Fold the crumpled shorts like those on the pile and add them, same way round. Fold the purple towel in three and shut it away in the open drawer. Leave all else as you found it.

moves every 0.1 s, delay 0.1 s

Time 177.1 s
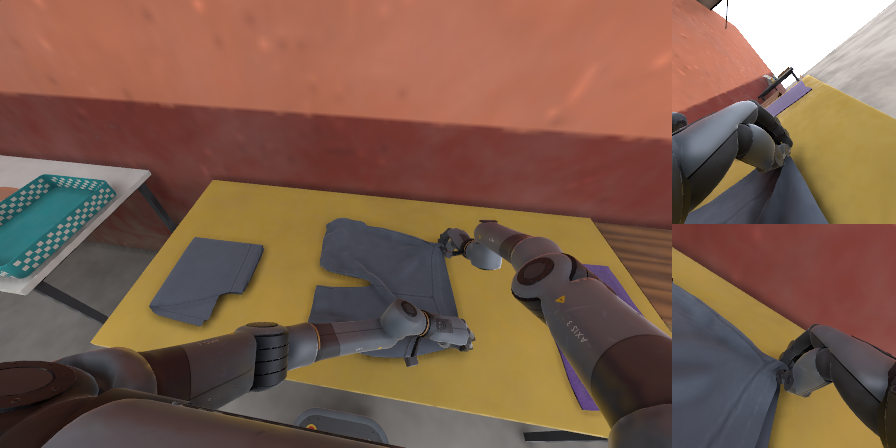C549 R596687383486596523516480597000t518546620i525559624m506557624r487553621e579586290 L582687299542591497409542507000t517452619i524444623m506441624r487445621e466615277 E509549

hold
Le500498503
L501500500t503486494i499510496
Lt502491496i499508498m500506498
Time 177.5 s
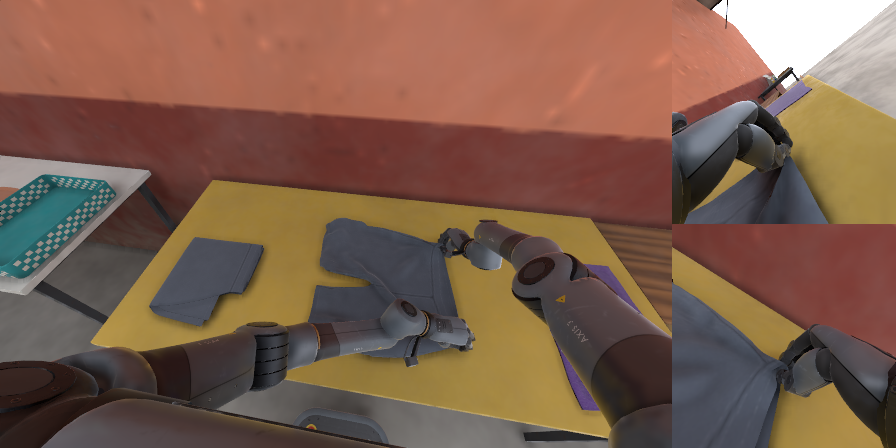C549 R596687383486596523516480597000t518546620i525559624m506557624r487553621e579586290 L581687299542591497409542507000t517452619i524444623m506441624r487445621e466615278 E509549

L501499499t502492497i499507498e500499504
L501499499t501497499i500505498m500505498r500499500e499498506
L501500499t500507502i500500499m500501499r500496500e501498505
L501500499500501501500t499514503i500496501m500498500r499493500e501498503
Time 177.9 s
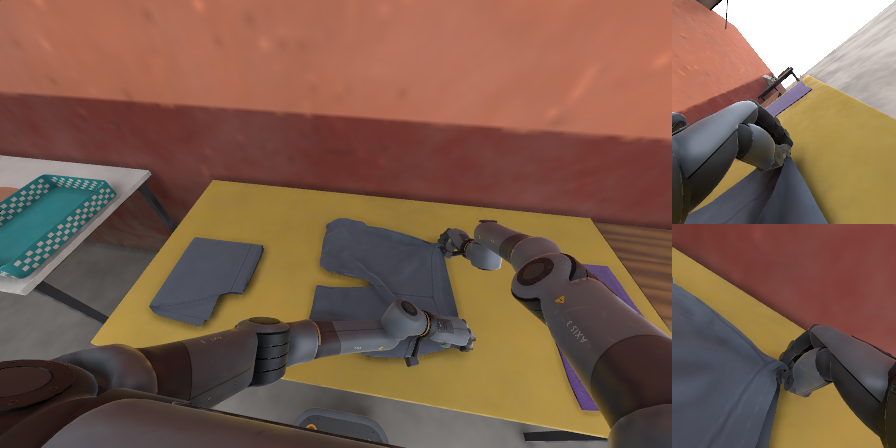C549 R596687383486596523516480597000t518546620i525559624m506557624r487553621e579586290 L582687299542591497410542507000t518452620i524443624m506441625r487445621e466614279 E509549

L501500499t499514503r500495500e501498504
L502500499500500501500t499514502i501494501m500494500r499494500
Lt500506501i500497500m500496500r500498500
L501499500500500501500t500506500i501494500m500494500r499494500
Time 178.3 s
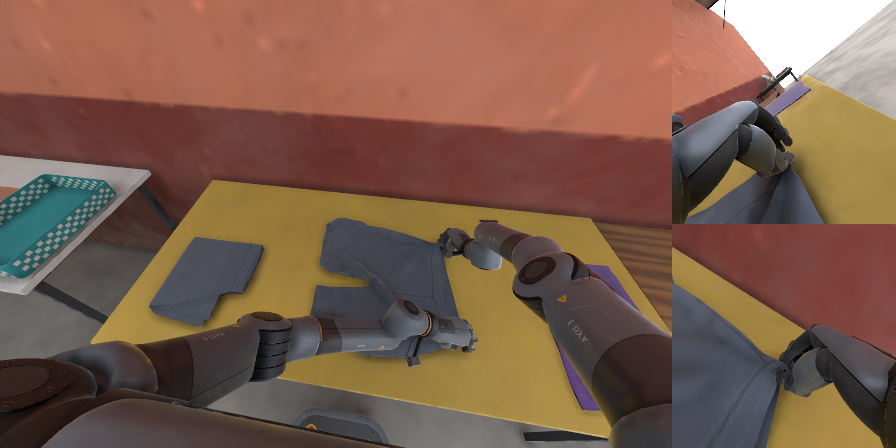C549 R596687383486596523516480597000t518546620i525559624m506557624r487553621e579585290 L583687298541591497409541507012t517467623i525439625m506439625r486438621e467613281 E509549

Lt500502500i500497500m500498500r500498500
L501500500500500501500t500506500i501494500m500495500r499494500e500496505
L500500499t500503500i500498500m500498500r500498500e500496506
L500499499500500501500t500506500i501494500m500494500r499494500
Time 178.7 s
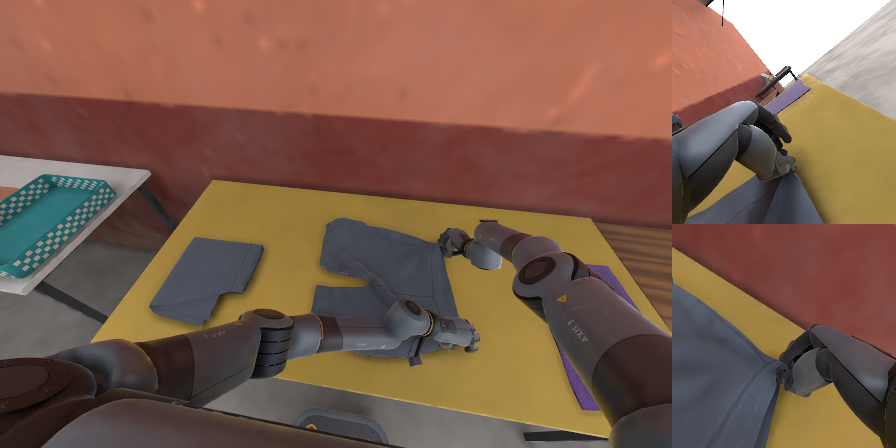C549 R596687383486596523516480597000t518546620i525559624m506557624r487553621e579585290 L583686298540592497409540507022t517472623i525434624m506433624r486434621e468612282 E509549

L500499500501500501500t500502500i500498500m500498500r500498500
Lt500507500i501494500m500494500r499494500
L500499499500501502500t500503500i500498500m500498500r500498500
L501495499500501504500t500507500i501493500m500494500r499493500
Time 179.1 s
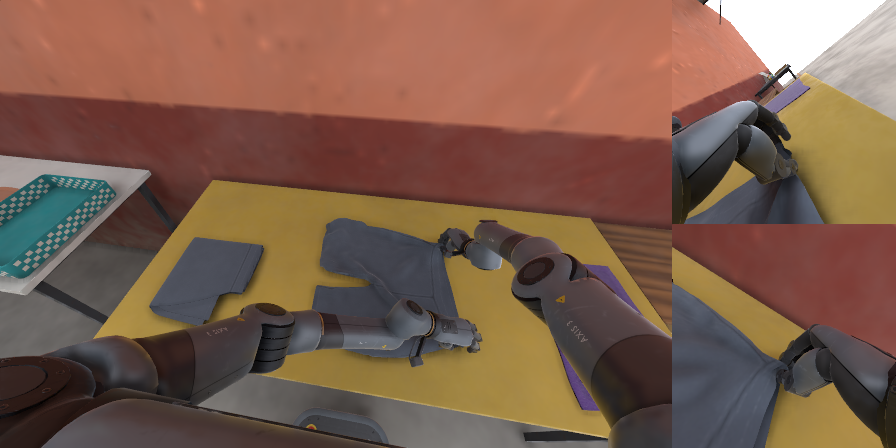C549 R596687383486596523516480597000t518546620i525559624m506557624r487553621e579586290 L583686298539592498408539508032t517477623i526429624m506428625r485429621e467612284 E509549

L501492500500500505500t500502500i500498500m500498500r500498500
L500488500500500505500t500507500i501493500m500493500r499493500
L500484500500500505500t500502500i500498500m500498500r500498500
L499482499500500505500t500507500i501494500m500494500r499493500
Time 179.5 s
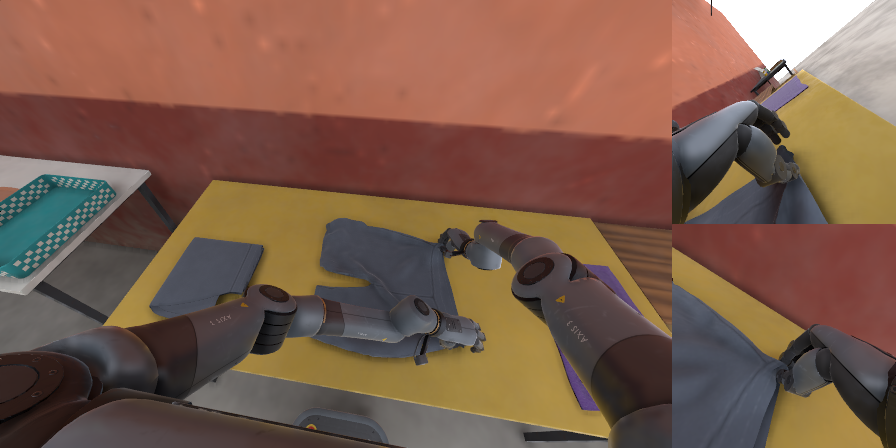C549 R596687383486596523516480597000t518546620i525559624m506557624r487553621e579586289 L583683298533595498406533508043t517483623i526423625m506423625r485423621e468606291 E509549

L498482499500499505500t500502500i500498500m500499500r500498499
L494481502500497505500t500506500i501495500m500494500r499495499
L489480504500496504500t500502500i500498500m500498500r500499500
L479478507499495504500t500505500i500496500m500495500r500496500
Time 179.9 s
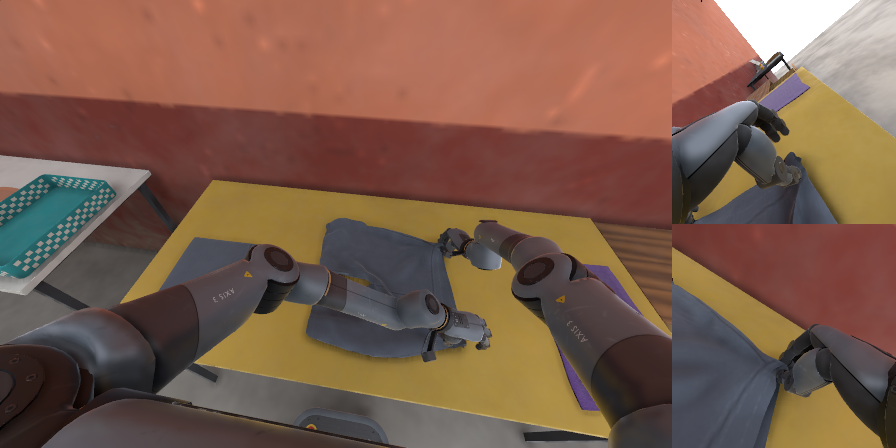C549 R596687383486596523516480597000t518546620i525559624m506557624r487553621e579586290 L582675298526597499404526506053t516488624i527418625m506418625r484418621e469593303 E509549

L471475510499495504500t500502500i500498500m500498500r500498500
L465474513500494504500t500504500i500496500m500496500r500496500
L460474514500494504500t500502500i500498500m500498500r500498500
L456474516499495504500t500503500i500497500m500497500r500497500
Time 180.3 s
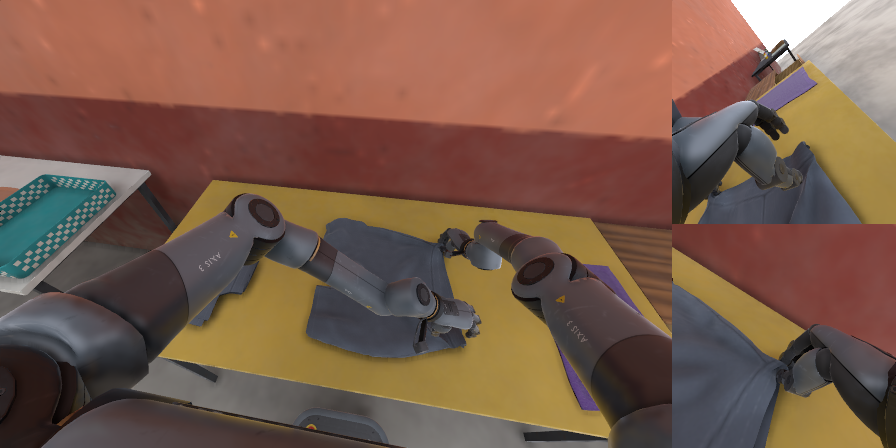C549 R596687383486596523516480597000t518546620i525559624m506557624r487553621e579586289 L570665303520598500402520498061t516492624i527415625m506414625r484414621e463575315 E509549

L454475517499495504500
L453479518500495505500t500503500i500497500m500497500r500497500
L453481518500495505500
L455485517499495504500t501503500i500497500m500498500r500497500
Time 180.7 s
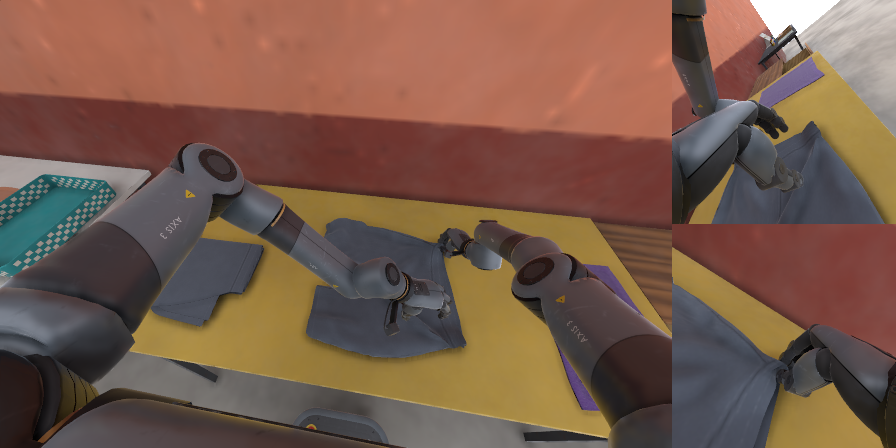C549 R596687383486596523516480597000t518546620i525559624m506557624r487553621e579586289 L550655311515599502402515489067t516495624i527412625m506411625r484411621e449558321 E509549

L458489516499495504500
L461493515500495503500i500499500m500499500
L463496515500495502500t500501500
L463498514499495501500
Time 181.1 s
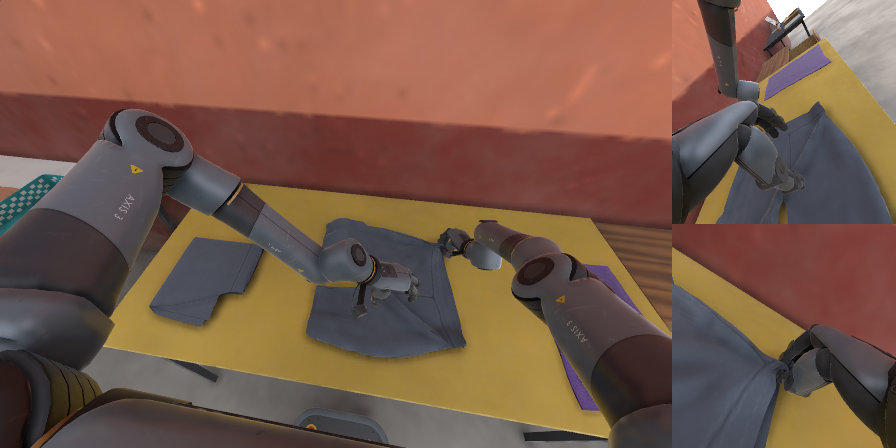C549 R596687383486596523516480597000t518546620i525559624m506557624r487553621e579586290 L532649318509600502402510481072t517497624i528409625m506409625r483409621e434548320 E509549

L463498514499496501500
L463497514500496501500
L463497514500495501500
L464498514499495501500
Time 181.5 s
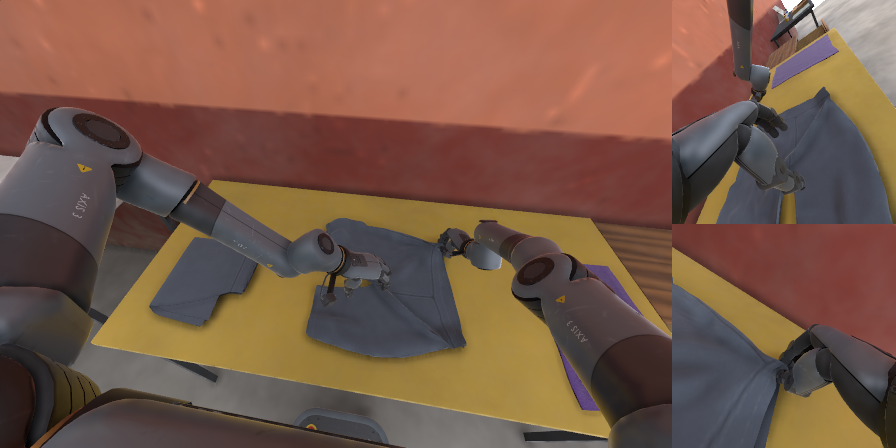C549 R596687383486596523516480597000t518546620i525559624m506557624r487553621e579586289 L516648324508600502404508474073t517498624i528409625m506409625r483409621e419546316 E509549

L464498515499496501500
L464497515500496501500
L464497514500495501500
L463498514499495501500
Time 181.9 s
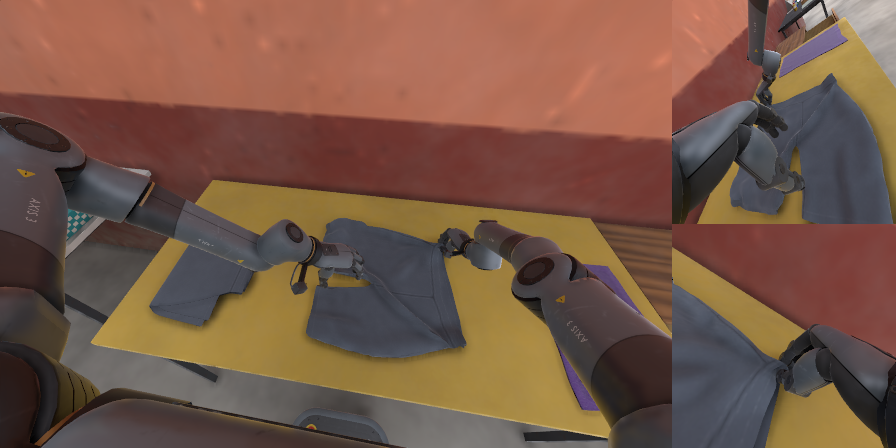C549 R596687383486596523516480597000t518546620i525559624m506557624r487553621e579586289 L500647331507600502406507468073t517498624i528409625m506409625r483409621e406544309 E509549

L463499515499495501500
L464498515500495502500
L464498515500495502500
L464499515499495501500
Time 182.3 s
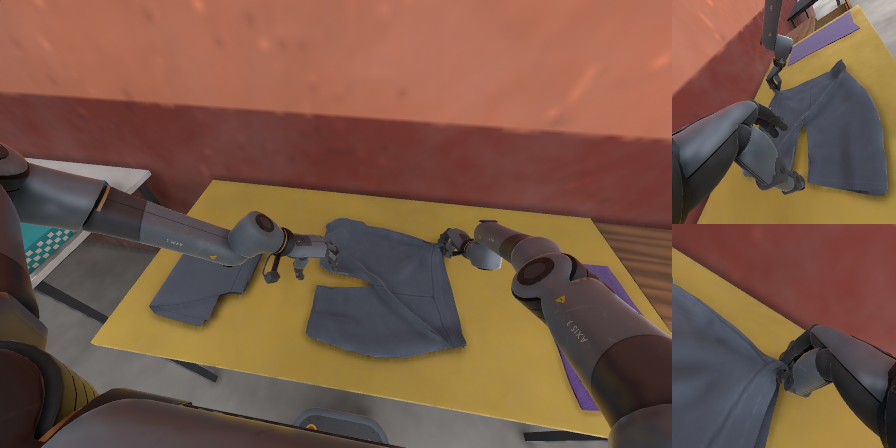C549 R596687383486596523516480597000t518546620i525559624m506557624r487553621e579586290 L484646337505600502408505461073t517498624i528409625m506409625r483409621e397542302 E509549

L463500515499495501500
L463499515500496501500
L463499515500496501500
L464499514500495501500e488502484
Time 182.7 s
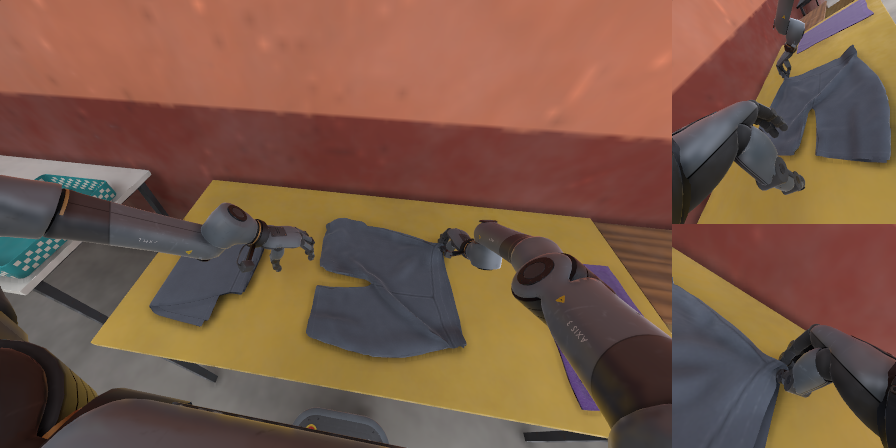C549 R596687383486596523516480597000t518546620i525559624m506557624r487553621e579586289 L468646344504600501411504454073t517498624i528409625m506409625r483408621e390541294 E509549

L466499514500495501500
L468500513499496501500
L470500512499496501500
L473500511500496501500
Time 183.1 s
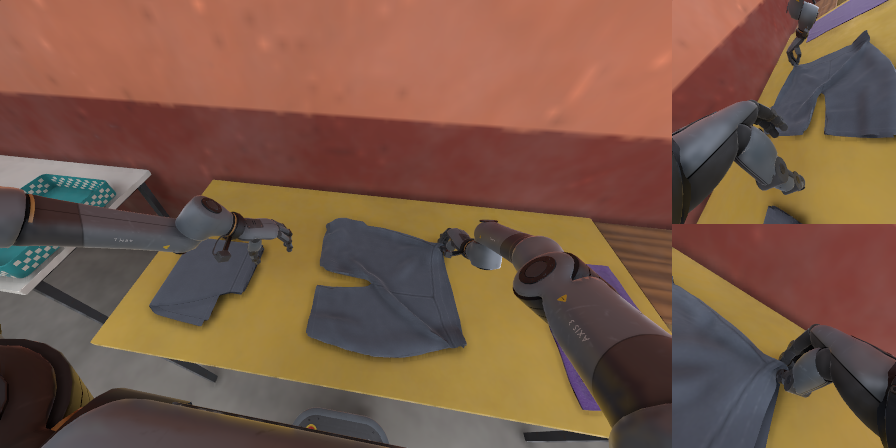C549 R596687383486596523516480597000t518546620i525559624m506557624r487553621e579585290 L453645350502600501414502448073t517498624i528409625m506409625r483408621e385542288 E509549

L476500510500497501500
L479500509500498500500
L482500508500498500500
L485500506500498501500
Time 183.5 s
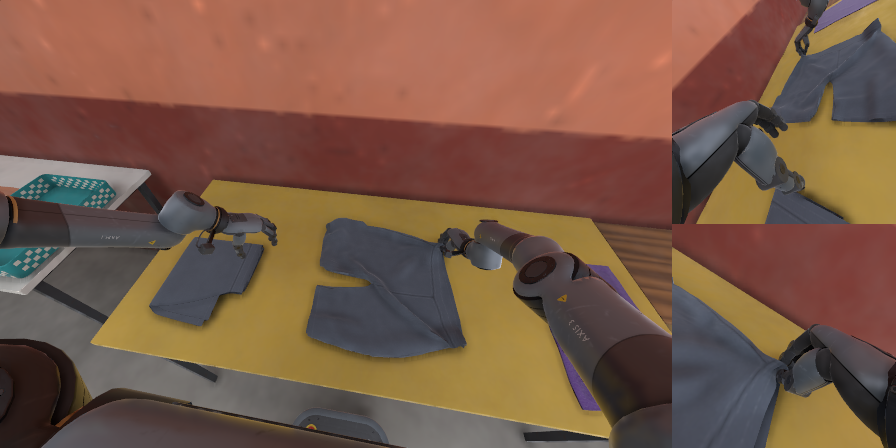C549 R596687383486596523516480597000t518546620i525559624m506557624r487553621e579585290 L442645355501600500417501445073t517498624i528409625m506409625r483408621e383542285 E509549

L488500505500498501500
L493500503
hold
hold
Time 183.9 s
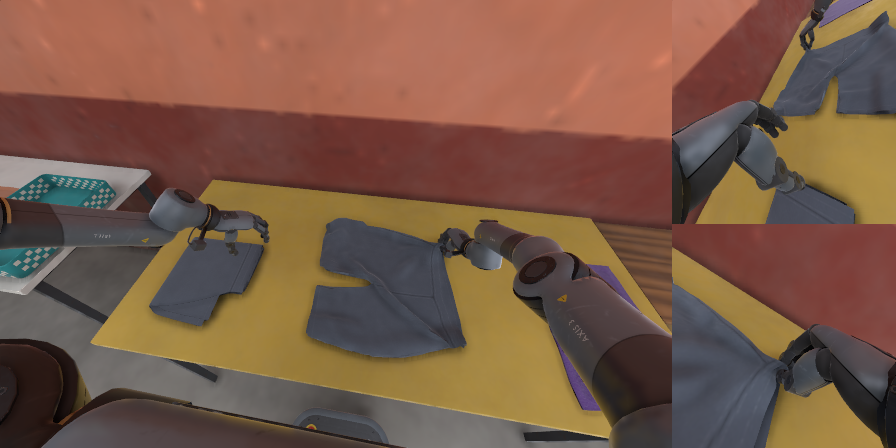C549 R596687383486596523516480597000t518546620i525559624m506557624r487553621e579585290 L437645357501600500418501442073t517498624i528409625m506409625r483408621e383542285 E509549

hold
Rt502514493i499485494m500493497 L500499499500499500500i500499500m500499500
Rt502512494i499486495m500494497 L501499499t500501500m500498500r500499500
Rt501507497i499489496m500496498r500501500 L502499500500498500500
Rt500496501i500497499m500501500r500506500 L503499500500498500500t500502500i500498500m500498500r500498500
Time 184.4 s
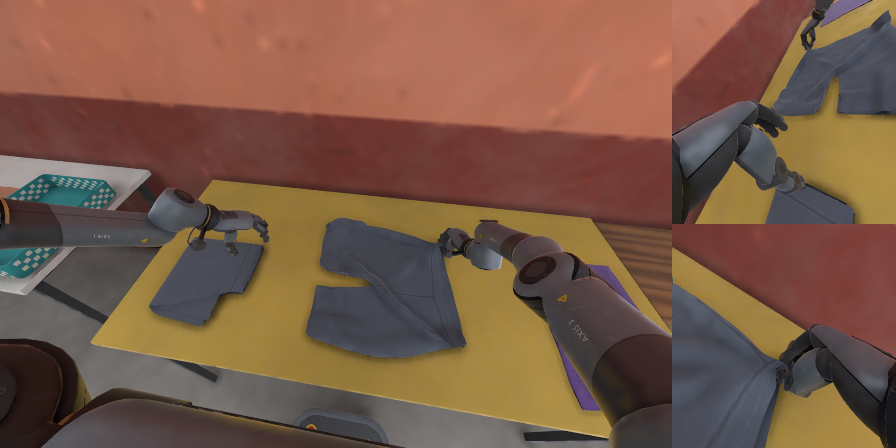C549 R596687383486596523516480597000t518545620i525559624m506557624r487553621e579585290 L437645357501600500419501442074t517498624i528408625m506408625r483408621e383542284 E509549

R500500500499500499500t499488503i500502500m500504500r499508500 L504499500500497500500
Rt499488503 L505498500500497500500t500502500i500497500m500498500r500497500
R500499501t500485502i501508500m500507500r499508500 L507498500500497500500t500502500r500498500
Rt500494501i500503500m500503500r500503500 L508499500500496500500t500502500i500498500m500497500r500497500
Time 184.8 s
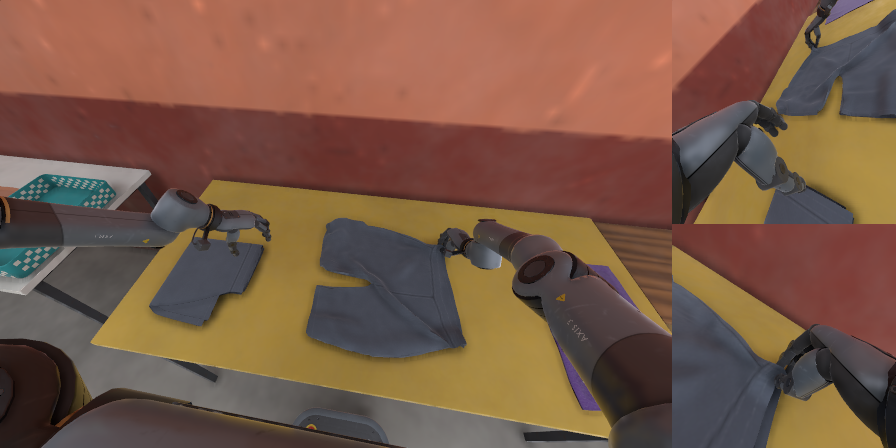C549 R596687383487597522516480597007t517536623i525560624m506560624r486560621e579585290 L438645357501600500421501438078t517500624i528406625m506406625r483406621e383541285 E509549

R500499500499500500500t500493500i501507500m500507500r499507500 L510499500500496500500t500502500m500498500
R500500500499500499500t500498500i500502500m500503500r500503500 L511499500499496500500t500502500i500498500m500498500r500498500
R500499501t500494500i501507500m500507500r499508500 L512500500499496500500
R501499500499500499500t500498500i500502500m500502500r500503500 L512500500500496500500t500502500i500498500m500498500r500498500
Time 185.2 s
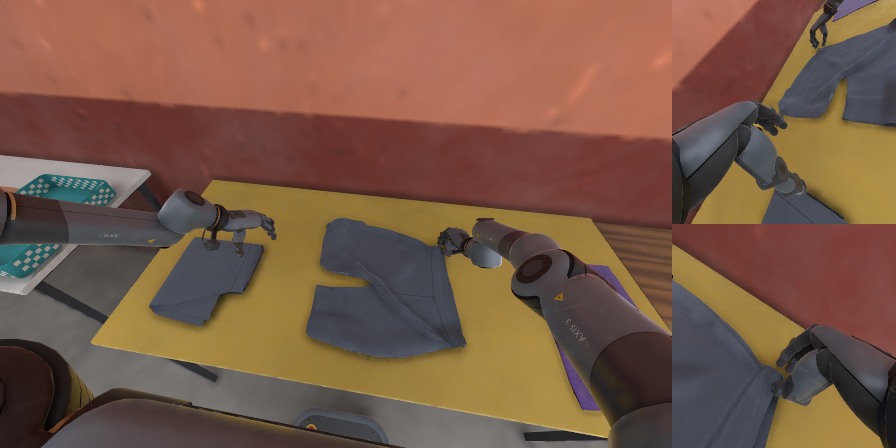C549 R596687383488597521516481597023t517527623i525566624m506567624r486566621e578585290 L442644357501600500425500434083t517503623i528404625m506404625r483403621e384540287 E509549

Rt500493500i501507500m500507500r499507500 L513500500500496500500m500498500
R501499500t500498500i500502500m500502500r500502500 L514500500500496500500t500502500i500498500m500497500r500498500
R501497500499500499500t500493500i501507500m500507500r499506500 L515500499500495500500r500498500
R502494500498501498500t500498500i500502500m500502500r500502500 L517500499500493500500t500502500i500498500m500498500r500498500
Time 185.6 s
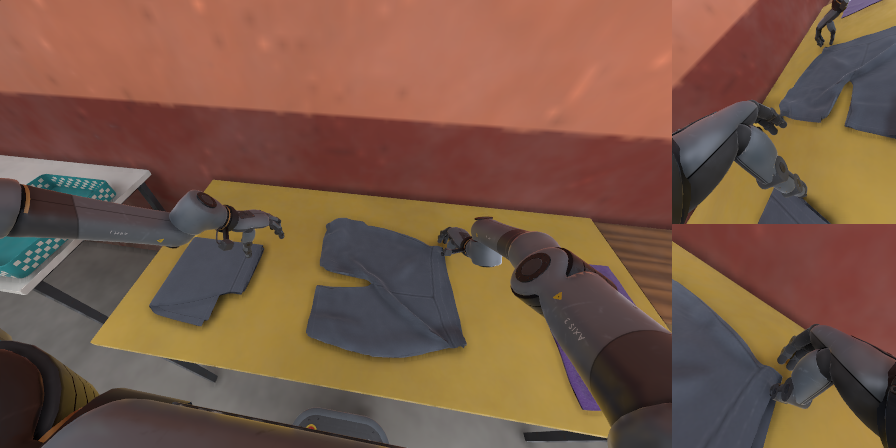C549 R596686383489597520516482597034t517522624i526572624m506572624r485573621e578584291 L448644357501600500429500429088t517505623i528401625m506401625r483401621e387538290 E509549

R503488500498501498500t500493500i501507500m500507500r499507500 L520501500500491500500
R504482499498501498500t500498500i500502500m500502500r500502500 L522502500500491501500t500502500i500498500m500498500r500498500
R504477498498500498500t500493500i501506500m500506500r499506500 L523503499500491501500
R502476497497500498500t500498500i500502500m500501500r500501500 L523502500500490500500t501502500i500498500m500498500r500498500
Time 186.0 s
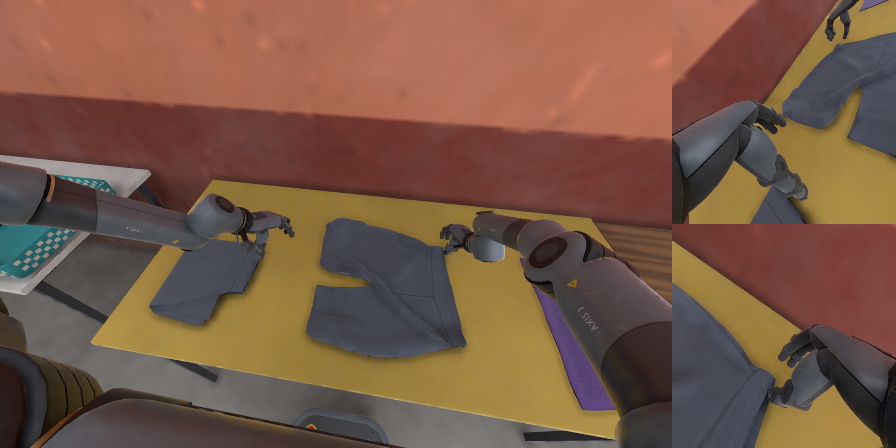C549 R598681383492598518516484597045t517516624i526578624m506578624r485578621e582576293 L457645357500600500438500421092t516508623i529399625m506399625r483399621e393535296 E509549

R500477493497500498500t500493500i501506500m500506500r499506500 L522502500500491500500
R498477488497501498500t500498500i500502500m500502500r500502500 L519502499500492500500t500502500i500499500m500498500r500498500e513501512
R496476481496501498500t500495500i500505500m500505500r500505500 L519501499500492500500r500498500e510505510
R494475475496500498500t500498500i500502500m500502500r500502500 L519501499500492500500t500502500i500499500m500497500r500497500e508508509
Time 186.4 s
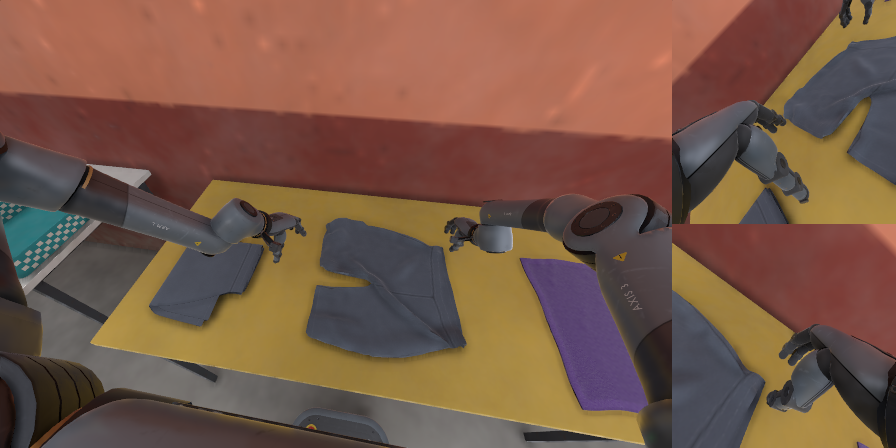C549 R598671380495599514516487598055t516511624i527583625m506583624r484583621e587560294 L466646357500600500450500414096t517510623i529397624m506397625r482397621e400534302 E509549

R493475471496500498500t500496500i500504500m500504500r500504500 L519500500500492500500m500498500r500498500e509508509
R492477468496500498500i500502500m500502500r500502500 L518501500500492500500m500499500r500499500e508509508
R491479467496500498500t500497500i500503500m500503500r500503500e521471481 L518501500500492500500t500501500i500497499m500499500r500499500e508511508
R490482468496500498500t500497500e522478478 L517501500500492501500m500498500e507513507
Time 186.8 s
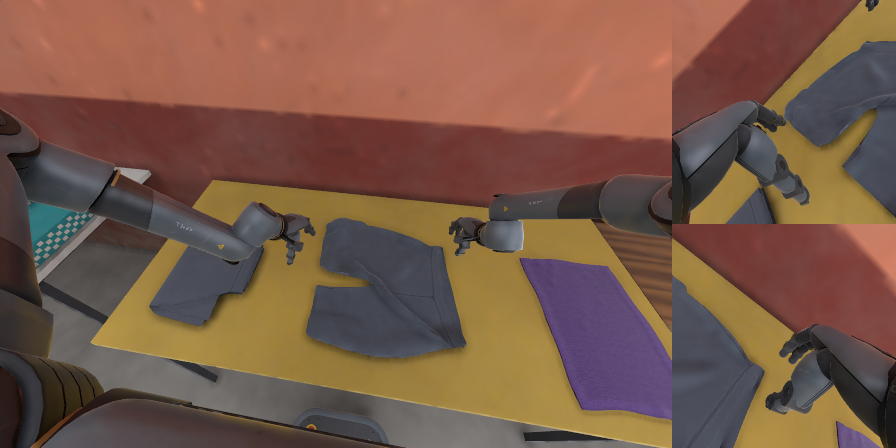C549 R595661368498600509516492598062t516508624i527586625m506586624r484586621e597544289 L474646357501600499461500408096t517511622i529397625m506395625r482394621e404537307 E509549

R491485471496500499500e521486477 L516501500501492501500t500501500r500499500e505514507
R492488473497500500500e521492477 L516501499501493500500e506513506
R492490474498500500500e519495477 L516501499500494500500e509510507
R492491475498500500500e515494480 L515502500500495500500e511506507
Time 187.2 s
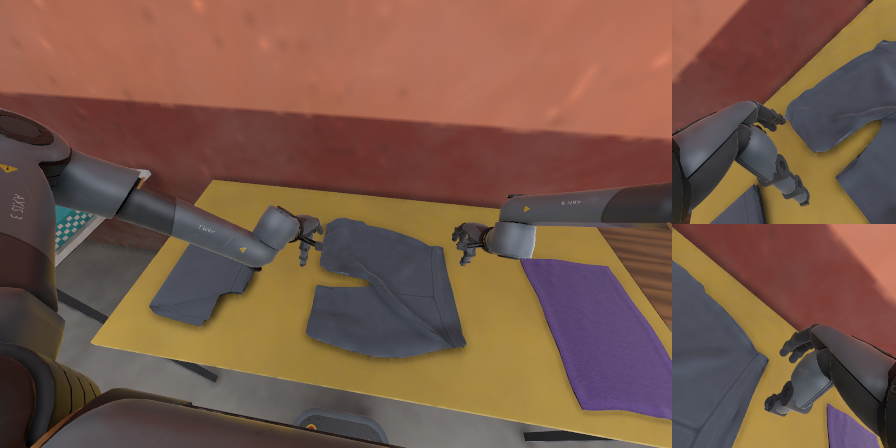C549 R591653356500600504516496599066t516505624i527588625m506588624r484588621e607538278 L481647357500600500472500404096t517512622i529394624m506393625r482393621e407543309 E509549

R493492476498500501500 L515502500500495500500
R493492479498500501500 L513501500500495500500
R493495480 L511501499500496500500
R494497484499500500500 L509501499500497500500
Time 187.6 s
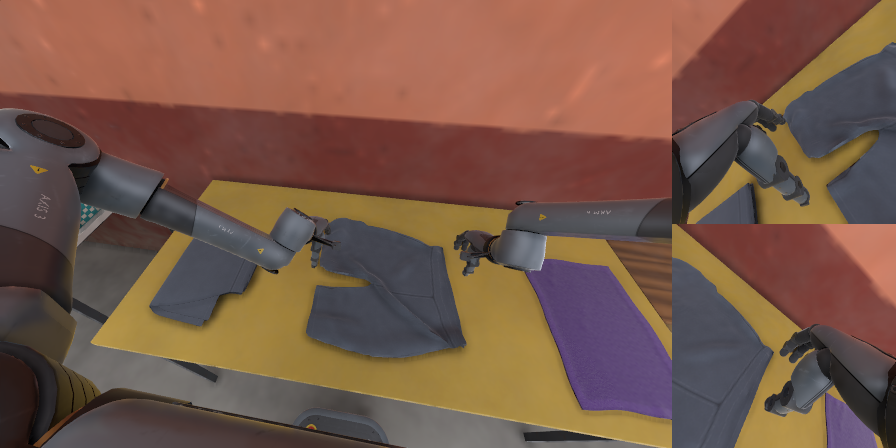C549 R587649345500600502516498599066t516505624i527588625m506588624r484588621e612535270 L488648357500600499479499402096t517513622i529394624m506393625r482393621e412545313 E509549

R495498487 L507501500500498500500
R497499490499500500500 L505500500501498500500
L503500500
R499500498
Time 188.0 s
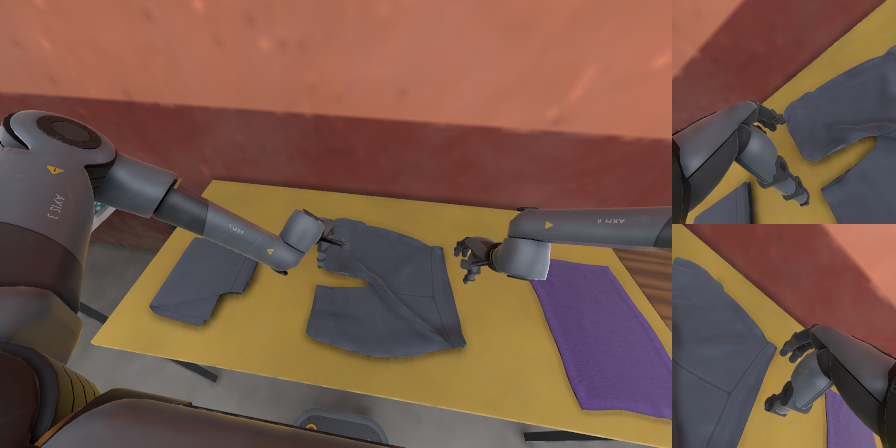C549 R585648340500600501516499599066t516505624i527588625m506588624r484588621e615534266 L491648357500600500483500401096t517513622i529394624m506393625r482393621e415546314 E509549

hold
hold
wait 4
R500501501
hold
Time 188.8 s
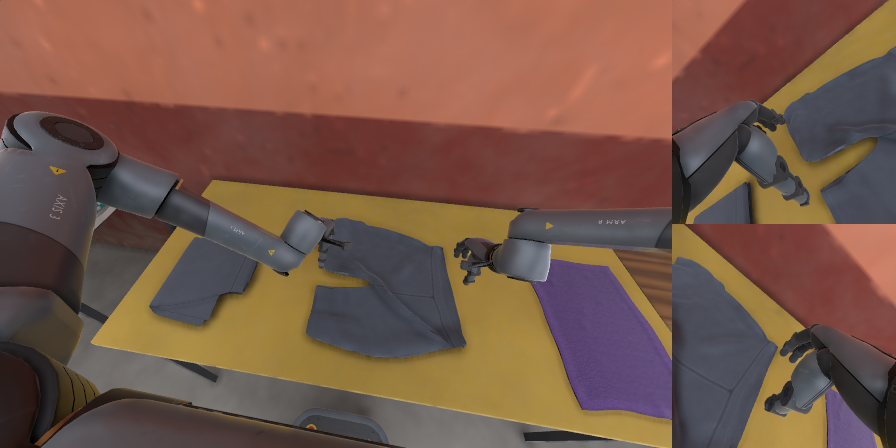C549 R585648339500600500516500599066t516505624i527588625m506588624r484588621e615534266 L491648356500600500483500401096t517513622i529394624m506393625r482393621e415547314 E509549

R500500500
hold
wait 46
R500504500e500503500 L500504500e501502501
R500510500e500510500 L500511500e501509501
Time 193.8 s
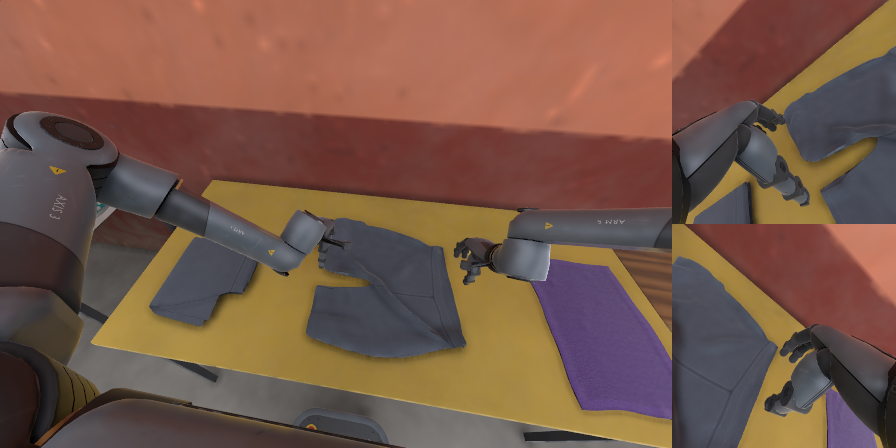C549 R585649339500600500516500599066t516505624i527588625m506588624r484588621e615534266 L491648356500600500483500401096t517513622i529394624m506393625r482393621e415547314 E509549

R500517500e500517500 L500518500e501517500
R500523500e500522501 L500523500e500522500
R500525500e500523502 L500524500e500523500
R500521500e500520501 L500520500e500520500
